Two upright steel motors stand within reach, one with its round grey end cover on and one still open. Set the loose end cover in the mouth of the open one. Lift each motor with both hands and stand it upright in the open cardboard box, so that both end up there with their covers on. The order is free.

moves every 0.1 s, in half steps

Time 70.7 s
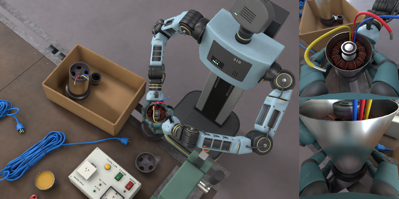C560 R531851427501548412400501500085t519449631i519550631m481547631r481453631e544836550 L534834420449555566579500561087t519551631i519448631m481452631r481547631e638816386

Rr500541492 Lt500469497m500541493
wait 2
R501482502 L502482499
R501462502 L502462499
R498430501498498501500 L500430500503498501500
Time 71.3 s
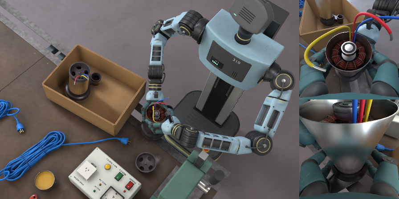C560 R531849427501549413400501500085t518449631i519550631m481547631r481453631e543836550 L533833420449556566579500561087t519551631i519448631m481452631r481546631e637815385

R496394501496494501500e460488481 L500394500501494504500
R497368503496490501500e440478471 L503360501501490502500
R491346505496486501500e426470459 L500346500501486502500
R483340506498482501500e415462452 L494342500501484502500
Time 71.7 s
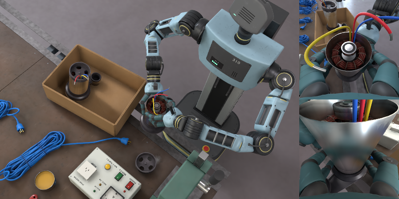C560 R529828426506549413400501494085t518449631i519550631m481547631r481453631e534833546 L532812420445556562575500566087t518551631i519448631m481452631r481546631e635807382

R473348507498482501500e417456451 L482348504501482504500
R451366518496482501500e430452466 L461366515501482504500
R426386532497482503500 L438386531501482504500
R403420551495484504500 L413420549499484504500
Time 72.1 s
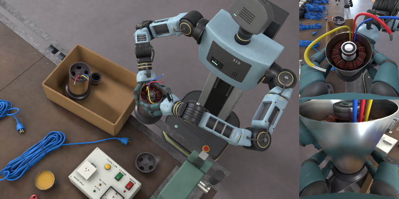C560 R520808429515550414402500483085t519449631i519550631m481547631r481453631e522825539 L523791423439556556568500574087t519551631i519448631m481452631r481546631e627796382

R386450563495488504500 L396450561498486507500
R377476568495490504500 L387476566498490507500
R375486568495490504500 L385486567498490507500
R377490568496492506500 L387490566498490507500
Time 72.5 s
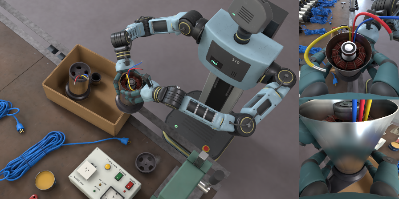C560 R498805440520548415403498476085t518449631i519550631m481547631r481453631e520821542 L502788434434555551563502578087t519551631i519447631m481452631r481546631e612787393

R383498566496492506500 L391498565498490507500
R399526558496490506500 L410526559499490509500
R423560548496490506500 L434562549499488509500
R457592531496490508500e519534487 L470594531497488509500
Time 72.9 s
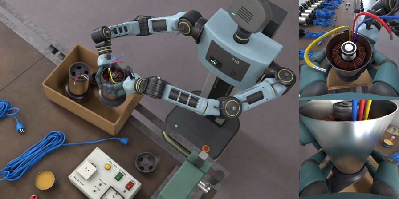C560 R480812449524547415405495471085t518449631i519550631m481547631r481453631e519819542 L485796444429553546558505582087t518551631i519448631m481452631r481546631e600784409

R486606515496492508500e528542489 L498608513499490509500
R506602504498492507500e531542492 L516604505498492507500
R511590503497494505500e528532495 L520592502498494507500
R511574507497494505500e522524495 L521576506498494507500
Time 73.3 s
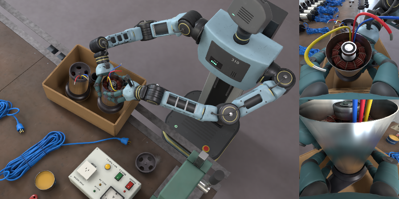C560 R479831449526547416406491466085t518449631i519550631m481547631r481453631e524826541 L485814445425552542553509584087t518551631i519448631m481452631r481546631e602794408

R509562510496494506500e517520494 L519564506499494509500
R509552508496494508500e513516494 L521554508499494509500
R510546505496494508500e510514492 L521548506499494509500
R510538505496494508500e508510491 L520540504498494507500
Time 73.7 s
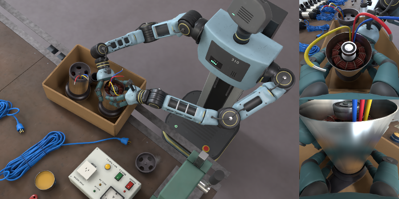C560 R479842450527547416408487463085t518449631i519550631m481547631r481453631e527830540 L486826446422549538550512586087t518551631i519448631m481452631r481546631e605802406

R510530505e506508492 L518532505498496507500
R508522506497496503500e504506492 L516524505
R508516506e501504491 L516516503499498504500
R506504504499498503500e499502492 L513506502
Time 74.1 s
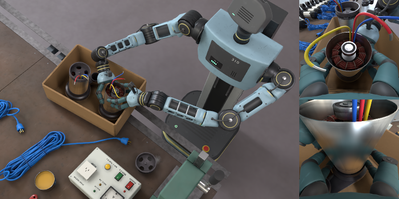C560 R480847450528546416409485461085t518449631i519550631m481547631r481453631e529831540 L487831446420548536548514587087t519551631i519448631m481452631r481546631e606805406

R506496504e498500494
Re496500495
hold
hold
R504486505500500500500 L509490501
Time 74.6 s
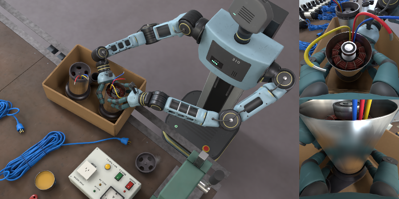C560 R480847450528547416409484461085t519449631i519550631m481547631r481453631e529831539 L487831446420547536547514587087t519551631i519447631m481452631r481546631e606806406

hold
hold
R504488505
hold
R506484504500500500500 L511488501
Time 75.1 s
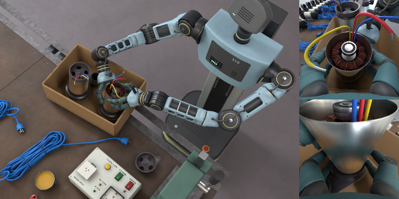C560 R480847451528547416409484461085t518449631i519550631m481547631r481453631e529831540 L487831446420548536547514587087t519551631i519448631m481452631r481546631e606806406

hold
hold
hold
R507496502t500524500i500464497m500467496r500533496 L509496501r500459492
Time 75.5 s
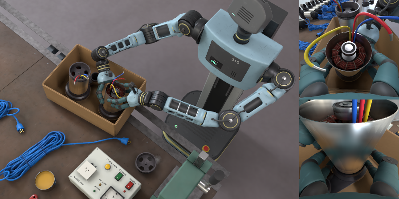C560 R480847451528548417409484461085t518449631i519550631m481547631r481453631e529831540 L487831446420548536547514587087t519551631i519448631m481452631r481546631e606805406

Rt500509501i500486501m500487500r500513500 Lt500478501i500535499m500531499r500470498
Rt500499500i500501500m500501500r500499500 Lt500497503i500511503m500506503r500495503
Rt500497500i500503500m500503500r500497500 L507494502t500508502i500492501m500487501r500514501
Rt500495500i500504500m500504500r500495500 Lt500513500i500488500m500483499r500518499
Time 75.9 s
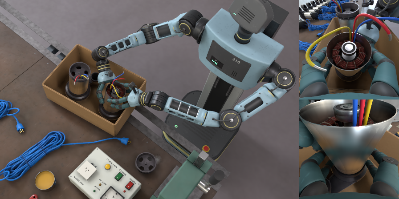C560 R480847451528547416409484461091t518446631i519554631m481550631r481451631e529831539 L488830446420547537548514587096t519556633i519444632m481446633r481553633e606805406

Rt500489501i500513500m500516500r500484500 Lt500513498i500488498m500482497r500518497
Rt500490500i500514499m500518499 Lt500507498m500492498r500509498
Ri500508499m500511499r500490499 Lt500501499i500498499m500498499r500502499
Ri500501500m500503500 Lt500499500i500501500m500501500
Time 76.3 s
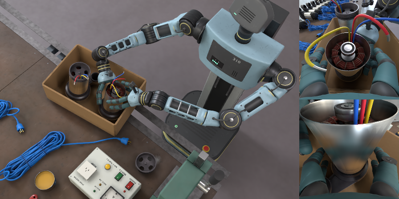C560 R480847451528547416409484461112t518436631i519566630m481566631r481436631e528831539 L488831447420547536548514587112t519565631i519435631m481435631r481565631e606806406

Rm500499500
hold
Rm500499500
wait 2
R499476517497500499500t500498500i500502500m500502500r500498500 L524484490t500489500i500511500m500511500r500489500
R495450535 L548470480t500488500i500512500m500512500r500488500
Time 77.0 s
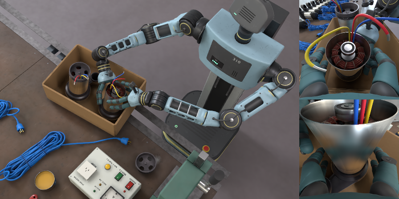C560 R480846451528547416409484461112t518435631i519565631m481565631r481435631e528831540 L488830446420547536547514587107t519561631i519438631m481438631r481562631e607806405

R494422552499502498500i500501500 L575456473t500489500i500511500m500511500r500488500
R501404561503506497500 L592454474503498501500t500489500i500511500m500510500r500489500
R510392562510516491500 L604474485511492503500t500488500i500511500m500511500r500489500
R520388561516526484500 L609504500520488504500t500489500i500511500m500511500r500489500
